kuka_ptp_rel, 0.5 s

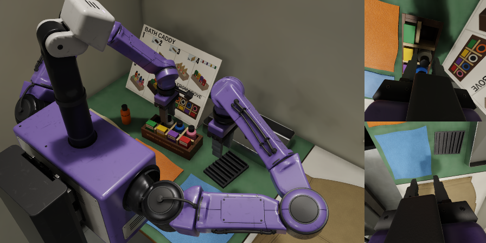R joints 111 65 93 131 -25 -125 21, 358 -206 271, 0 0 -100, 100 1 0, 39. L joints 135 9 28 103 128 51 -53, 487 120 108, 1 0 -100, 99 11 1, 38. Torso joints 720. Base. Camera -251 -552 1062, 55 45 -70, 63 -78 0

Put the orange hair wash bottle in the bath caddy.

R: PTP_REL {A1 -0.16, A2 -0.05, A3 -0.03, A4 -0.05, A5 -0.20, A6 0.10, A7 -0.08}
L: PTP_REL {A1 8.79, A2 9.42, A3 -6.20, A4 8.23, A5 -2.45, A6 1.49, A7 -6.02}
